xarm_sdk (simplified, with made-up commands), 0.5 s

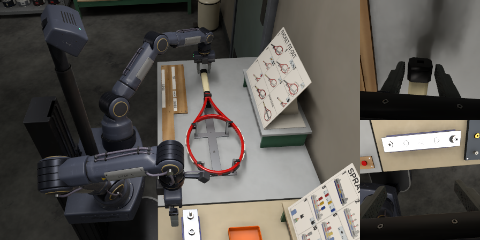R 307 -386 345, 0 0 -100, 0 -100 0, 110. L 503 585 79, 0 -1 -100, 100 -1 0, 48. Base. Camera 322 -901 1231, 2 70 -72, 100 -5 -3
right.set_servo_cartesian([307.0, -386.2, 345.4, -180.0, 0.2, 0.0])
right.set_gripper_position(850)
left.set_servo_cartesian([503.4, 584.8, 78.9, -180.0, 0.4, 89.7])
left.set_gripper_position(369)
base.move(0.0, 0.0, 0.0)

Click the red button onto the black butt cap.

right.set_servo_cartesian([306.8, -386.2, 345.5, -180.0, 0.2, 0.0])
left.set_servo_cartesian([480.8, 516.0, 125.0, -182.0, -1.8, 64.8])
left.set_gripper_position(277)
base.move(-0.1, -0.1, 0.0)
